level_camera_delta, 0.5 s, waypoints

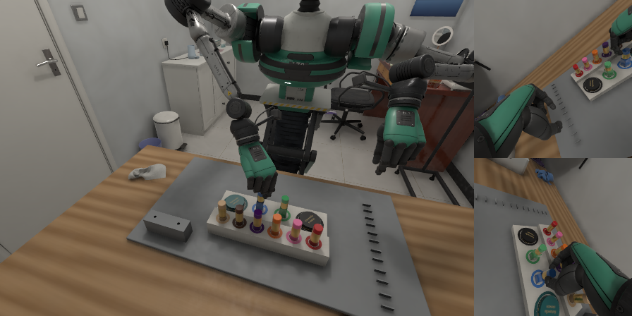R 65 409 413, 0 100 -1, 45 -1 -89, 6, tips 15 32 124, 16 60 125, 7 45 63, -10 43 56, -22 42 51. L 343 321 415, -1 100 1, 31 -1 95, 15, tips 15 -26 125, 16 -68 126, 6 -43 74, -10 -40 66, -21 -39 60. Base. Camera 1292, 0 59 81, 100 0 0

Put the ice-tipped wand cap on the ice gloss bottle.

R498502498500575499494t502513496i502488496m500500500r501499500l500500500 L500500499500500500501t500500500i500500500m500500500r500500499l500500500 B500499500
